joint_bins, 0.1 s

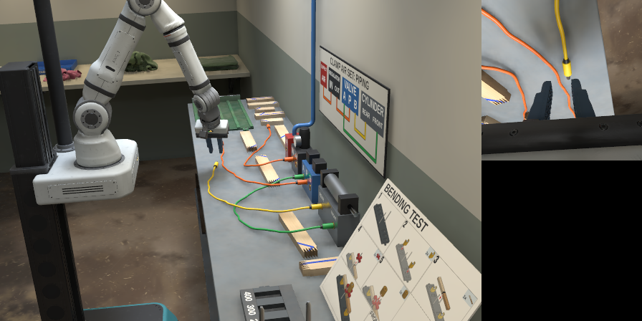R joints -4 25 134 60 25 -127, 451 108 79, 10 37 -92, -96 26 0, 25. Torso joints 560. Base. Camera 380 -1756 755, 8 93 -36, 99 -10 -4

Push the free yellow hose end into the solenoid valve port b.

127 132 128 135 127 120 58 128 128 128 128
